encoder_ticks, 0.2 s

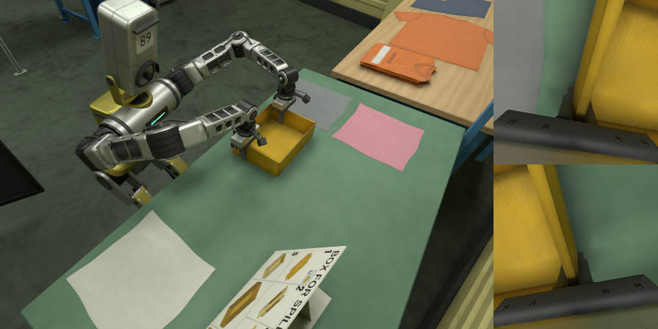R joints 117 -6 -109 75 -58 78 -97, 412 95 842, 0 0 -100, -17 -99 0, 9. L joints 124 59 -122 93 -74 87 -162, 458 351 840, 1 0 -100, -17 -99 0, 12. Torso joints 218. Base. Camera 729 -552 1622, -28 59 -76, 89 45 2
3380,1981,811,2907,1390,2936,948,9,3458,2725,661,3101,1210,3040,206,12,218,0,0,2048

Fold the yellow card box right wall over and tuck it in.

3379,1984,811,2911,1389,2935,949,24,3458,2725,661,3103,1210,3040,209,24,218,0,0,2048
